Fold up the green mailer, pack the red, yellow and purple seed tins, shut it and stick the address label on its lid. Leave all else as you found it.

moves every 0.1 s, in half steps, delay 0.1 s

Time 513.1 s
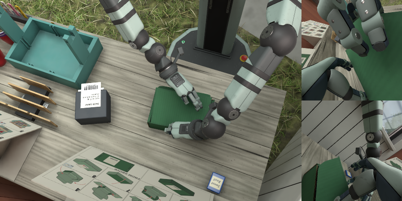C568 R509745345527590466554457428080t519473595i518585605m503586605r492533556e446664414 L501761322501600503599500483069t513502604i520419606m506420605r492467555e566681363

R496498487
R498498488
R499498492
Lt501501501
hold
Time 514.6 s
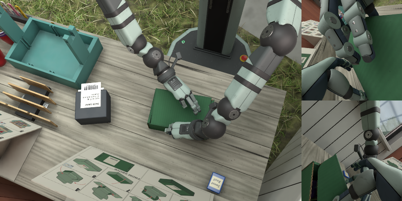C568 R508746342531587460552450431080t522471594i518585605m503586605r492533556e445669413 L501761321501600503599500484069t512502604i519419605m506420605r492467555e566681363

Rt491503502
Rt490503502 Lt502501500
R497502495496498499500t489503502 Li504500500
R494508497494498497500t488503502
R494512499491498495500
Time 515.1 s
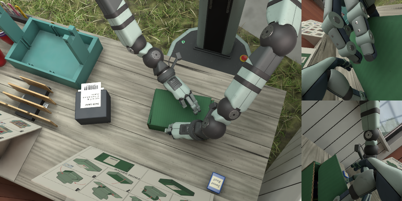C568 R508747343531586460552449431080t520472595i518585605m503586605r492533556e445670413 L501761321501600503599500484070t512501604i519419605m506420605r492467555e566681363

R494516499489498494500t489502501 Lt502501501
R494514499491498495500t489500499
R494508497492498497500 Li505500500
Lt503501500
Rt490501500 Li506500500
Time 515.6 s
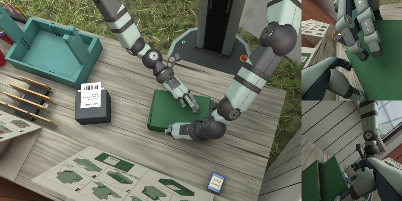C568 R508750344534583455550444434080t518473596i518585605m503586605r492533556e443676414 L501761321501600502599500484070t512502605i519419605m506420605r492467555e566681363

Rt491502501
R497502495498498500500t492502501
R498502500502496502500e500504500
R499502506505494507500t492501500e498492502 Li507500501
R503500508509496509500
R506502511513498510500
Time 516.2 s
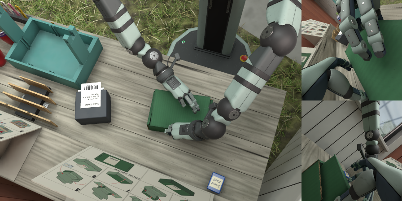C568 R508750345533585458552447433080t518474596i518585605m503586605r492533556e443675414 L501761321501600503599499484070t514502605i520419605m506420605r492467555e566681363

R508504513514498512500 Lt499500500i505502500
R506504515512496512500t495501500 Lt498499500i503501500
R489502519511494510500 Li503501499
R474500523507492507500t498500500 L501498504500502500500i502501499
R479506519504494503500t500499500 Li501501499
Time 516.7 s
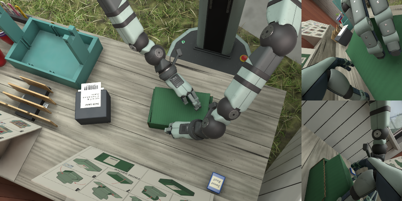C568 R508752349525592469558460429080t513474596i518585605m503586605r492533556e445667413 L501761322501600503599500483070t513502605i524420606m506420605r492467555e566681363

R494514513t498500500 Li499500500
R503520510t497500500
R505522509t496498498 Li496499500
R503524508 Li496499500
R503528510 Li496499500
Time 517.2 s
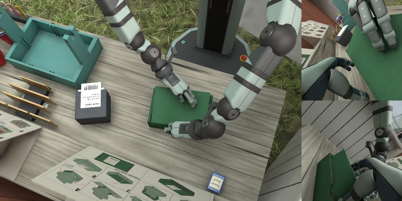C568 R505755352525592471560462430080t510476597i517586605m503586605r492533556e443669414 L501761322501600503598500483069t513502605i524420605m506420605r492467555e566681363

R503526507i500499500
R501522504i500499500 Li499500500
R501518504
R502512502i500498501m501499500
R502508502i500497501m501498500
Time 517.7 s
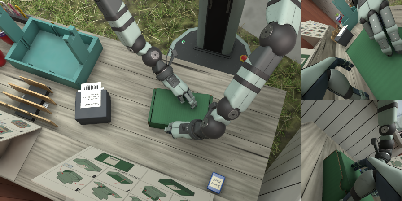C568 R506761353525592471560462430080t508474595i518586605m503586605r492533556e444674413 L500761322501600503598500483070t513502605i520419605m506420605r492467555e566681363

R500504502502500502500i500496501m502498500
Ri500497501m502497501
hold
R501502504m500496502
R501500504t504517509i502500500m501498500r500501500 L502494502500498500500t500499500i500502500m500501500
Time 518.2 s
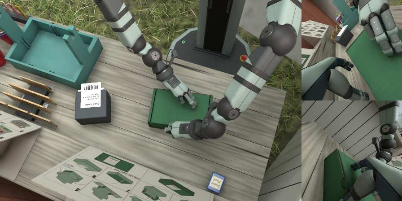C568 R505762353525592471560462430080t508474595i518585606m504586605r492533556e444674413 L501761322501600503598500483070t513502605i520419605m506420605r492467555e566681363

R503484507t504520510i502497500m501494500 L500472500502486498500t500495500i500506500m500505500
R501466510500502500500t504521508i502494500m501491500 L502448498505474497500t500492500i500509500m500508500
R492444513494510499500t502505502i501492499m501490500 L508434503505470497500t500490500i500511500m500511500
R481436519490518499500m500489500 L517436511505468497500t500489500i500505500m500510500e539444498
R460442526486526498500m500489500 L532450519505468497500t500496500i500505500m500505500
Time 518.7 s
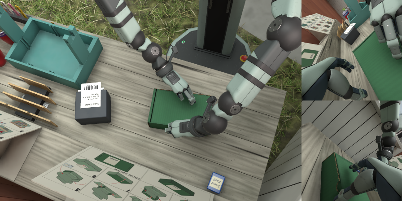C568 R505755355524592469558461428071t513493604i520577608m505577606r492534556e442669415 L501752322502600506600498498055t513495605i520428605m506427605r492467555e570671362

R438452533482530497500i500498499m500488500 L546466529505468497500t500497500i500504500m500504500
R426464536482532497500i500494500m500488500 L550478534505468497500t500501500i500501500m500501500
R420474537482532497500i500491500m500495500e441526568 L546486531507470497500t500495499i500502500m500504499r500500499
R420480537482532497500i500489500m500496500e445542573 L530492518504482499500t499500500m500501500r500499500
R418482534482532497500i500489500e453542570 Lt500499500i500501500m500501500
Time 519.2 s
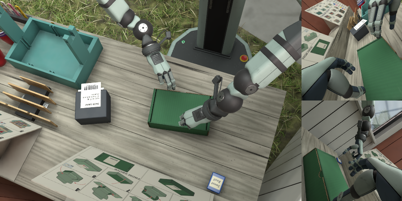C568 R488743363515585450536448422062t513490603i520570606m505561606r492534556e428668431 L512744329502599511596495528043t513489605i520433605m505434605r492467555e586658363

R418484534482532497500t500511503i500499500m500495499r500500499 Lt499500500i500501500m500499500r500500501
R420486535480532499500t500505501i500499500m500499500 L500500502t500499500
R418488534480534499500t500507501i500498500
R418488534482534497500t500506500m500501500
R420490535482532497500t500509500e488548557
